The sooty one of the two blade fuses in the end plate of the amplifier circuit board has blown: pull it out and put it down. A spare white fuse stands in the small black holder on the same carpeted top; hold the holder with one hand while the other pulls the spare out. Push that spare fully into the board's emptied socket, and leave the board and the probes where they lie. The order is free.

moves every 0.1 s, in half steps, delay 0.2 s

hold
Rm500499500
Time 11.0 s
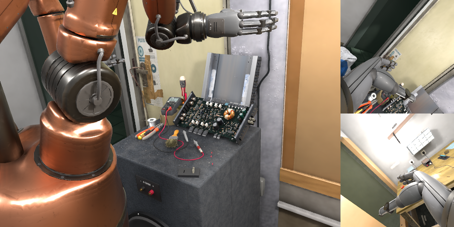C523 R550520425589497545546505411081t513490603i518589604m503590605r489590602e495464382 L453554511589493546546496411081t513510603i518411604m503411605r489410602e413486461

Ri498500500m500484499r500491501
Ri496500500m500463488r500464495
Ri496500500m501452468r502446473
Ri497500500m502462463r502455456
Rm502482471r502477459
hold
Rm500498494r500500493
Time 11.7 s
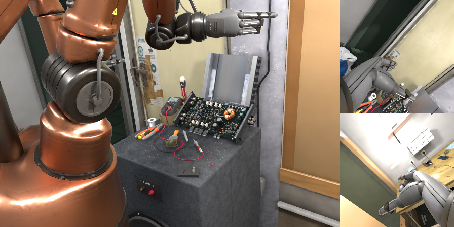C523 R550520425589497545546505411063t513490603i514589604m504541579r491538580e495464382 L453554511589493546546496411081t513510603i518411604m503411605r489410602e413486461

Rm500500496r500500497
hold
Li501500500r500509501
Lm501500500r500536496
Li502500500m502500500r502554473
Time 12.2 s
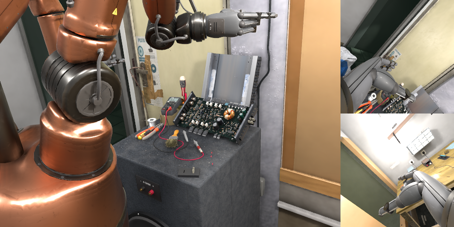C523 R550520425589497545546505411061t513489603i513589604m505537563r491533556e495464382 L453554511589493546546496411081t513510603i518411604m503411605r489410602e413486461

Lr502546457
Lr503524461
hold
Lr500501493
Lr500500496
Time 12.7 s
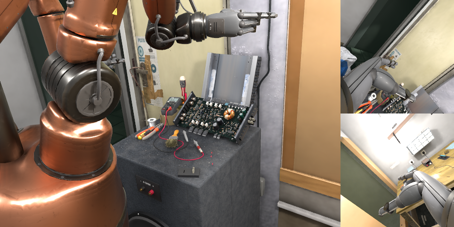C523 R550520425589497545546505411061t513489603i513589604m505537563r491533556e495464382 L453554511589493546546496411081t513510603i520411604m505411605r492467562e413486461

R500502500 L500502500r500499496
R500512500e500512500 L500512500e500512500
R500526500e499526498 L500526500e499526498
R500538500e499540498 L500538500e499538498
R499546498e502544503 L499546498e501546502
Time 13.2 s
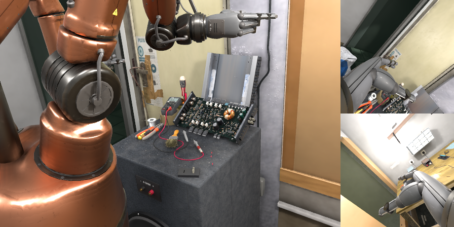C523 R550521425589497545546505411061t513489603i513589604m505537563r491533556e495465382 L453555511589492546546496411081t513511603i520411604m505411605r492467556e413487461

R499552498e508546507 L499552498e505552506
R500546500e505544504 L500548500e502548503
R500544500e504544502 L500544500e501544502
R500540500e499542498 L500538500e499540498
R500542500e500542500 L500542500e500542500
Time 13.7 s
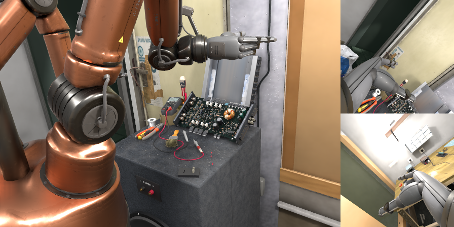C523 R550535425589497545545505411061t513489603i513589604m505537563r491533556e497479383 L453569511589493546546496411081t513511603i520411604m505411605r492466556e414501462

R500538500e499540498 L500540500e500540500
R500538500e500540500 L500540500e500540500
R500538500e500540500 L499538498e500540500
R499540498e498540501 L499538498e500540500
R500540500e498540501 L500540500e500540500
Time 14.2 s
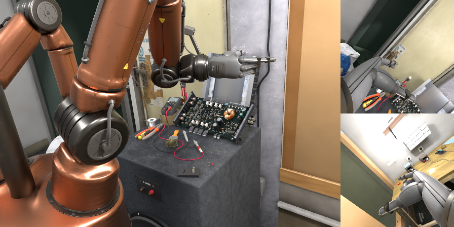C523 R550546425589497545545505411061t513489603i513589604m505537563r491533556e497490383 L453580511589493546546496411081t513511603i520411604m505411605r492466556e414512462

R498540501e500542500 L500540500e500542500
R500540500e499542498 L500540500e500542500
R500538497e496540495 L500536500e498538497
R499528498e490536490 L500528500e494530492
R499516498e491524492 L499516498e494518495
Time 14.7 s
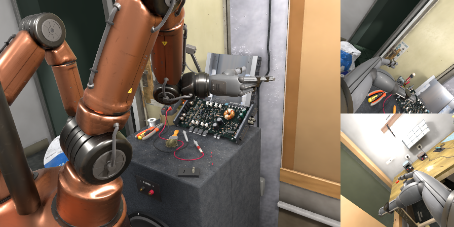C523 R550557425589497545546505411061t513489603i513589604m505537563r491533556e496500383 L453591511589493546546496411081t513511603i520411604m505411605r492466556e414523462

hold
R500500500 L500500500
hold
hold
hold
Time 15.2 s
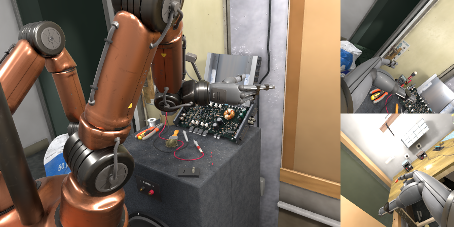C523 R550560425589497545546505411061t513489603i513589604m505537563r491533556e495503382 L453594511589493546546496411081t513511603i520411604m505411605r492466556e413525461

R500502503497498500500t500510501i499490501 L503500500501500502500t500490501i500513501m500511500
R502506509494496499500t500512501i499489501 L508502501504502505500t500488501i500515501m500512500
R505510516492490499500t500514501i500486501 L518504501507504510500t500488501i500513500m500512500
R508512524487486500500t500512500i500488500 L526506501509504516500t500488500i500510500m500512500
R511518532482480499500t500512500i500487500 L534508502513504520500t500489500i500505500m500511500
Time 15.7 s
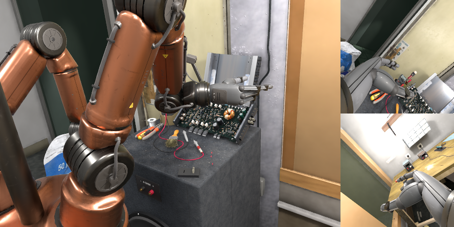C523 R550561427587499549549502413044t513501605i512578605m505537563r491533556e496504383 L455594511589495544545500410064t513500605i520425605m505422605r492466556e414526461

R513524538479476498500t500513500i500488500 L541510504515506524500t500494500i500505500m500505500
R512528539476474498500t500512500i500488500 L546510505516508525500t500496500i500503500m500504500
R510526540475474496500t500510500i500488500 L548510504515508526500t500491499i500505499m500504499r500500499
R508526541475472496500t500508500i501488500 L547510502518506527500t500498500i500501500m500502500r499500500
R511526542476472498500t500509500i501489500 L547510502518506527500t500491499i500505500m500505499r500500499e534514479
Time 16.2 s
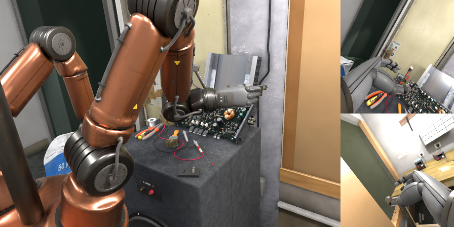C523 R553567438575509565566484426018t513517605i513559605m505537563r491533556e502507386 L466597512591508539537521410045t513489605i520432605m505432605r492466555e421529458

R513526540476474498500t500510500i500494500 L548510504516508525500t500503500i500499500m500499500r500500501e533512478
R513526540476474498500t500504499i500496499 L548510504515508526500i500499500
R512524543476472498500t502516494i503483493m500500498r500501498 L548510504516506528500
R512524543476472498500t500505498i501494498m500500499r500501500 L548510504518506527500
R512524543475474496500t501516494i502485494m500500498r500500498 L548510501518508527500
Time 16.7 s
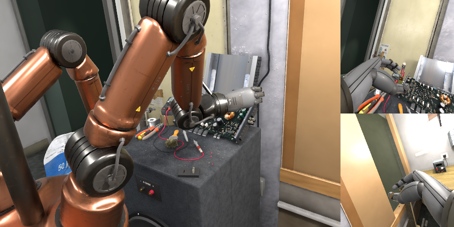C523 R556575450557524579581469450000t513529604i514546604m505537562r491534555e505510387 L479601513590525536523543413043t513488604i520433605m505433605r492466556e430532453

R512526543475474496500t501517493i502486493m500500497r500500498 L547510502518508527500
R512524543476474498500t501509497i501493497 L548510504516508525500
R514524545476474498500t500496503i499508503m500500502r500500502 L548510504516506525500
R514524545476474498500t501497501i500504501m500500502r500500502 L548512501516506528500
R514524545474474499500t500495501i499507502m500500503r500500502 L548510501516508528500e528516477
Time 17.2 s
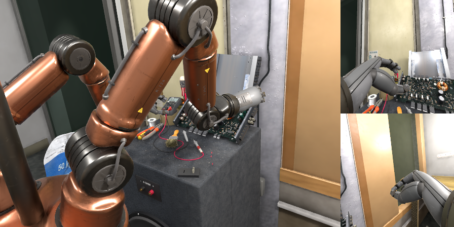C523 R558582460540539583588459476000t512534602i514542603m505537559r491534553e508512388 L490604514585539536507559419044t513489604i520433605m505433605r492466556e435535449

R512524543474474499500t500497501 L550510503518508527500
R512524546476472498500t500498501i499503501 L550510503516508525500
R512526546476472498500 L548510504516506525500
R514526545475474496500t500501500 L548510501518506527500
R514524545475474496500i500499500 L548512501516508528500
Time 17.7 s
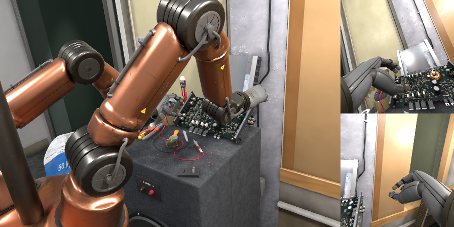C523 R561589473520557579589456509001t513529604i513549605m505537562r491534555e512515391 L503607514576553537486570430044t513489604i520433605m505433605r492466556e442540444

R512524546476474498500 L550510503515508526500
R510524547476474498500 L548510504518506527500
R510524547476474498500 L548510501518506527500
R512524546476472498500 L548512501516508525500
R512526546476472498500 L550512503516508525500e520534483
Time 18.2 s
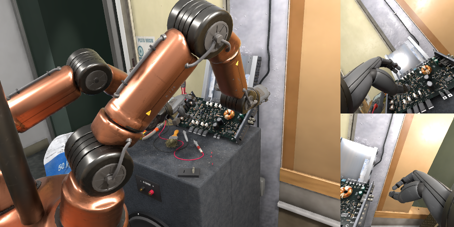C523 R564597486503575566581460543000t513530604i513548605m505537562r491534555e517521396 L518611515562565543461574444044t513489604i520433605m505433605r492466556e448547439

R513528548475474496500 L550512503518508527500
R513528548476476498500 L550512503516506525500
R514536545482482499500 L543522508513504520500
R515546544489488498500 L540534513509504516500
R514552542493492498500 L532542519506502508500
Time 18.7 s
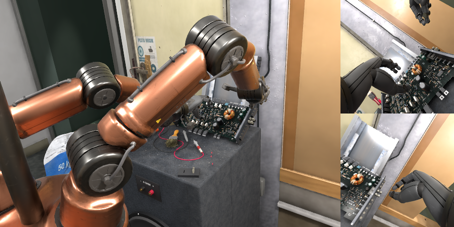C523 R568606498491588547568471567000t513530604i513548605m505537562r491534555e526534401 L530616517550571550442570458044t513489604i520433605m505433605r492466556e452558436

R511548534 L523542520502502503500
R507536522 L514532515
R504520515 L506518508
R502508506 L502508503
hold
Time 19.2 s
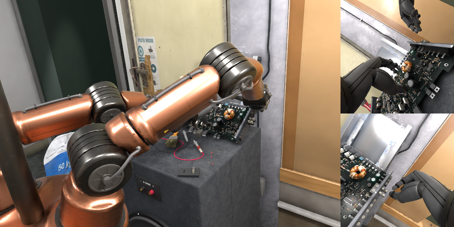C523 R570617506490589544565472571000t513530604i513548605m505537562r491534555e530546407 L536625521547572551438568461044t513489604i520433605m505433605r492466556e452571441

hold
hold
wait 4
L502504499
L504508499
R500498500 L507514502500498500500
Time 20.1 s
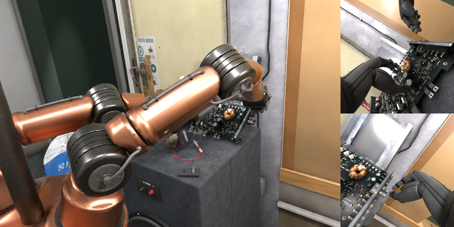C523 R570617506490589545565472570000t513530604i513548605m505537562r491534555e530547407 L536625521547572551438568461044t513489604i520433605m505433605r492466556e452571442

L509518506
L509522508
L510522510
L508518507
L504512505
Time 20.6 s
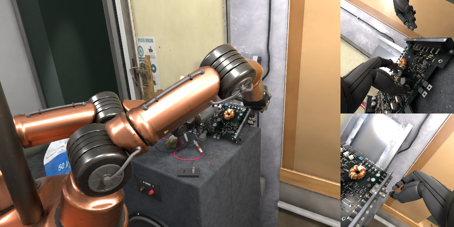C523 R570617507490589545565472570000t513530604i513548605m505537562r491534555e530547407 L539631522547572551439568460045t512490604i520433605m505432605r492466556e451579444

L503506500
Lt501498500
L500500500t501498501m500501501
hold
Li500506500m500500501
L500500500t500496499i500502500m500502499r500500499
Lt501486498i500506500m500507498r500500498
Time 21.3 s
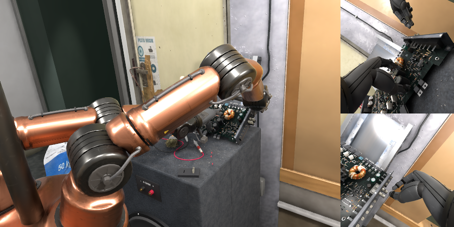C523 R570617506490589545565472570000t513530604i513548605m505537562r491534555e530547407 L539632523547572551439568460044t513490605i520434605m505432606r492466556e450582445

Lt502476495i499509499m500511497r500500497
Lt502473494i499512498m500512497
Lt502473494i499513498m500513497r500500497
Lm500514497
Lr500500498
Lt503473493r500500498
hold
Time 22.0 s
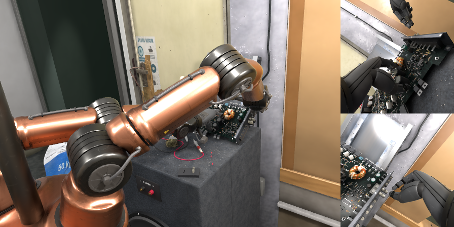C523 R570617506490589545565472570000t513530604i513548605m505537562r491534555e530547407 L539632523547572551439568460040t512487605i521435605m505434605r492466551e450582445

Lr500500498
hold
R499500498498500501500 L499500498501500502500
R499500498497500502500 L498500497500500503500i498513497r500499498
R499502498495500506500 L495500494497500502500
R498502497492500509500 L493500490494498505500
R498504497490502510500 L489500488492498506500
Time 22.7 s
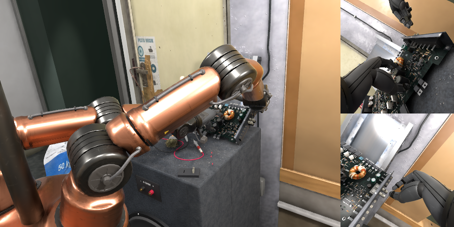C523 R570617506488590542566475571000t513530604i513548605m505537562r491534555e531547407 L539633522546573550438567459040t513487604i521435605m505433606r492466548e451581444

R496504495487502512500 L486500485490498507500r500499499
R496504495485500514500 L486500485489498508500
R498506494485500514500 L489500486490500510500
R495506496485500514500 L490500487490500510500
R495506496485500514500 L490500490489500508500
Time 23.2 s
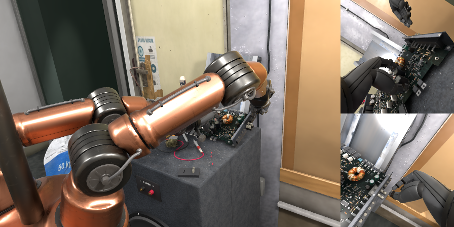C523 R569619505479592533568490573000t513530604i513548605m505537562r491534555e532550406 L536634519539581544433558453040t512486604i521434605m505432606r492465547e452574443

R495504496485500514500 L491500492489500508500
R494506495485502514500 L492498493490500507500
R495506496485502514500 L492498493492500509500t505475493r500499500
R496506495485500514500 L492498493492502509500
R496506495485500514500 L495500494489502508500
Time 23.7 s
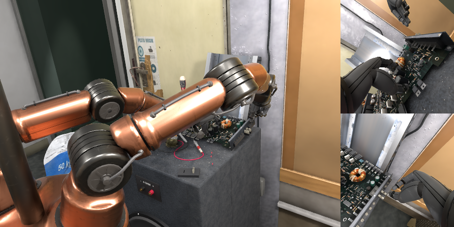C523 R568621504466592519569510572000t513530604i513548605m505537562r491534555e532555411 L533636516529589534428544447041t511486604i521435605m505432606r492464547e450568445

R495508494485500514500 L495498494489500508500
R495510496487500512500 L494500495490500507500
R494516499492500509500 L495500496490502507500
R496522501495502504500 L496502498490502507500t506474494i497514497
R494526502 L499506498490500507500
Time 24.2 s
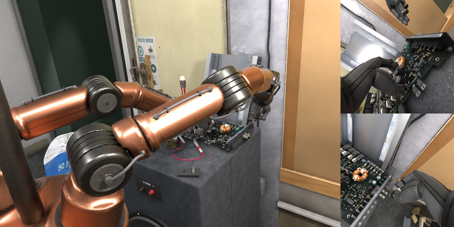C523 R567623502456589509567526570000t513530604i513548605m505537562r491534555e531560416 L532637515521594525423532444041t511486604i521435605m505432606r492464547e448566449

R496524501500500500500 L499508498493500508500
R497520502 L497512500494500505500
R500514503 L497514500495500504500
R498508501 L497516500497500502500
hold
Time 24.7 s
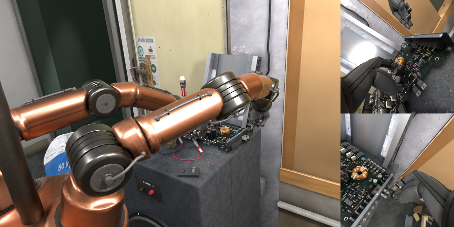C523 R566629503455589508567527569000t513530604i513548605m505537562r491534555e530564418 L532638515515597518421523443040t512487604i520435605m505433606r492464547e446569453

R500502500
Lt507474494m500514496
hold
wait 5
R500510503
R496520505
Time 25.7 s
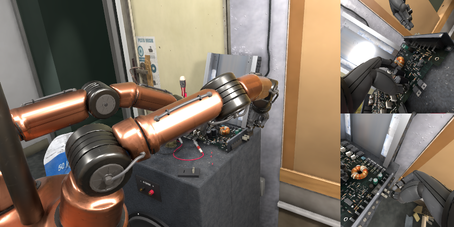C523 R565630503455589508567527569000t513530604i513548605m505537562r491534555e530565418 L532638515515597517421522443040t512487604i520435605m505433605r492464547e445571454

R495524506501500502500
R496522505501502502500
R498520504
R500518503
R500514500
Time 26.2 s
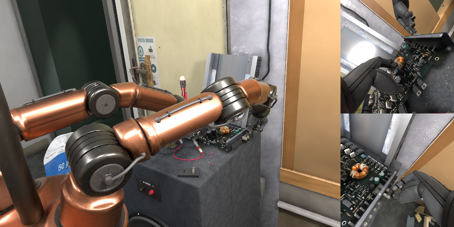C523 R564635504455589508567528569000t513530604i513548605m505537562r491534555e530568419 L532638515515597517421522443040t512487604i520435605m505433605r492464547e445570454

R500514500
R500516500 Lt508474493
R500514500
R499510498
hold
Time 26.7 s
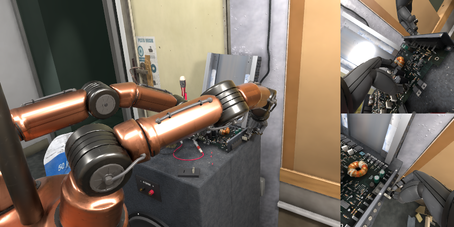C523 R565638505455589509567527569000t514530604i513548605m505537562r491534555e530570420 L531638515515597517420522443040t513487604i520435605m505433605r492464547e445571454

Rt498501500
R498506501
Rt498499500i500495500
Rt499499500 Lt507475494
R499506498i501494499
Rt500505499i501495498
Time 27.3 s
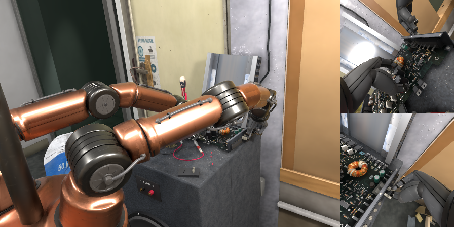C523 R564639505455589509567527569000t513530604i513547606m505537562r491534555e530570420 L531638515515597517420522444040t513487604i520435605m505433605r492464547e445571454

Rt500514495i502488494m500500498r500500498 Lt507476495m500513497
Rt502522491i504481490m500500497
R499506498t502522490i504480489r500500498
Ri504481490m500500497r500500498 Li497513498m500512497
Rm500500497r500500498
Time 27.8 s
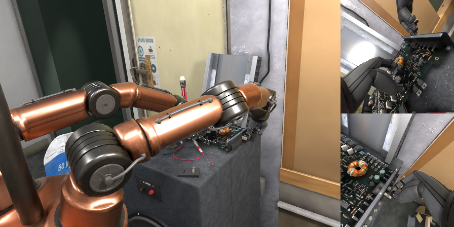C523 R564639504455589509567527569000t514531604i514544605m505537560r491534553e530570420 L531638515515597517420522444041t513487604i520435605m505433605r492464547e445570454

R500502500r500500498
R500498500m500500497r500500498
R501496502
R501492502m500500498r500501498
R501490502m500500498r500501498 L496520498
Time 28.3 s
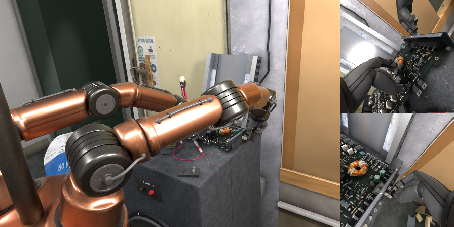C523 R564639504455589509567528569000t514532604i514544605m505537556r491534551e530570420 L532638515515597517420522444041t513487604i519435605m505433605r492464547e445570454

R501486502 L496524498
R501482502t502520491m500501498r500501498 L495528496
R504482502 L495532496
R504482502 Lt502476495i500512498
R500490500 L493532498
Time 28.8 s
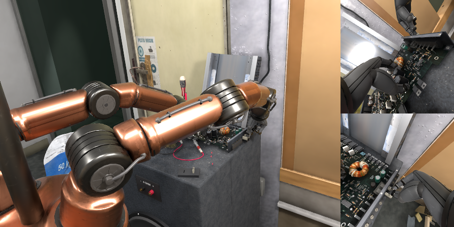C523 R565636505455589509567527569000t513534603i514545605m505538553r491536548e530569420 L532638515515597518420523444041t513487604i519434605m505433605r492464547e445571454

hold
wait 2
R501502502
Rt503516493i504481491 L495530496t502483497i498509499m500510498
R501496502t502513495i503484493 L495524496t501494500i499503500m500504500
R503490500t502511496i503486494 L495518496t500501500i500499500m500499500
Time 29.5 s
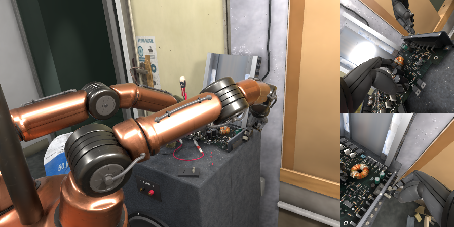C523 R565635505455589509567527569000t513534603i514545605m505538553r491536547e530568420 L532638515515597518421523443040t512486604i521434605m505432605r492464547e445571454

R502482499t501510497i502488495 L496514498t500502500i500499500m500499500
R502480499t501508497i501489495 L497508500
R502486499i498489496
Rt502507497i500490496
Rt502507498i501491497 Lt500501500
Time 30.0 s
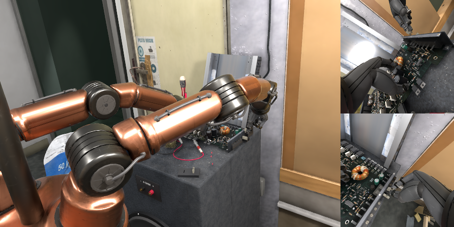C523 R565631505455589509567528569000t513533604i515545605m505538553r491536547e530566420 L531638515514598517421522443044t511487604i521432605m505430605r492464547e445571454

hold
Ri501492497 Lt501501500i500501500
hold
hold
Rt501507498 Lt501501501
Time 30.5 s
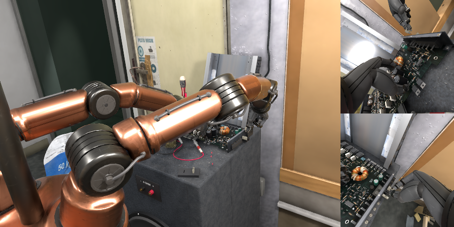C523 R565631505455589509567528569000t514532604i514546605m505538553r491536547e530566420 L531639515514598517421521443045t511488604i521432605m505430605r492464547e445571454

Lm501501500
R502496499t501506498i501493497 L499506498
R500490497 L499504498
R497478492 L499498498
R492466489502498499500t501505498 L499492498i501500500
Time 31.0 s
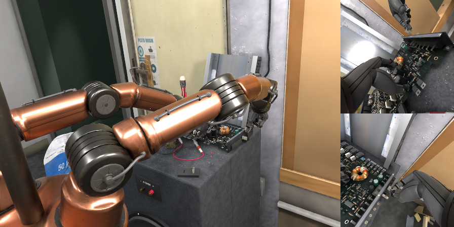C523 R565630504455589509567528569000t514532604i514546605m505538553r491536547e530565419 L531638515514598517421521443045t511488604i521432605m505430605r492464547e445571454

R481466484505492496500e510462460 L499482498t501500500m499500500
R461480482511484492500m500500501 L499472498t500499500
R443494478516478488500 L499470498i499500500
R435500476519474486500 L498468501i499500500
R432502476520472487500 L496472501t500499499m500502500
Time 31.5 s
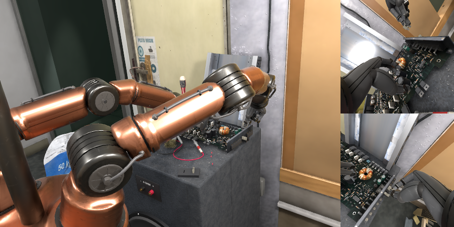C523 R559625501458590510562521575000t514532604i514546605m505538553r491536547e532554408 L531634515514598517421521443046t512489605i522432605m505430605r492464547e445566453

R432502476519474488500 L491474502t500500499r500501501
R432502476518474487500 L488478504t500501500m501502500r500501504
R432502476519474486500 L483482508r500501505
R433502478520474487500 L479486508i499500500r500500505
R433502478519474486500 L475490506r500501504
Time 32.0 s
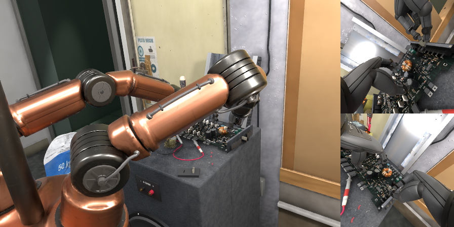C523 R543625495466593516545501589000t514532604i514546605m505538554r491536547e533547398 L530628515514598517421521443044t512489604i521432605m505432605r492464548e444560454

R432502476519474486500 L472492509r500501504
R432502476518472487500 L470494510
R435504476518472487500 L470494510r500501502
R435504476520474487500 L470494510
R432502476520474487500 L470494510
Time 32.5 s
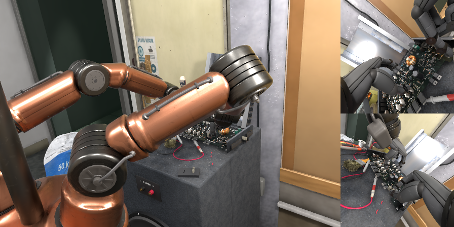C523 R524626489474593527519478596000t514532604i514546605m505538554r491536547e534545389 L522625518514598517421521443045t512489604i520432605m505432605r492466555e439552456

R432502476519474486500e499496496 L470494510
R435504476519474486500e498496501 L468494511
R435504476518474487500e500502500 L468494511
R435504476518474487500e503508500 L470494510
R435502476519474486500 L470494510
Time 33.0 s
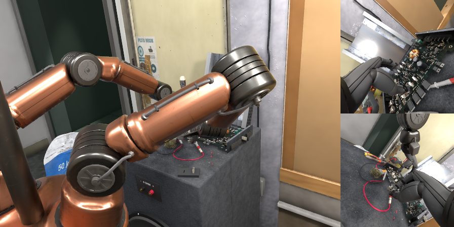C523 R507627483478590538492460591000t514532604i514546605m505538554r491536547e534544387 L514624521514598517421521443045t512489604i520432605m505432605r492466555e433546460

R436508478518476487500 L470494510
R448522481514480489500 L472494509
R463536488511484494500 L473494508
R482550493505492496500t499505498i501494498r500500501 L478494507
R495548496 L482498506
